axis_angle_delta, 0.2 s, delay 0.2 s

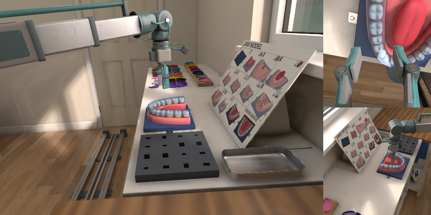R 474 -579 129, 0 0 -100, -96 -27 0, 45. Base. Camera -336 -573 338, 93 1 -36, -1 -100 -6

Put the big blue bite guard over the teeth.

position: -2.7 3.6 5.3; rotation: 0.84 0.54 -0.01 0.1; gripper: 6.0
base: 0.0 0.0 0.0
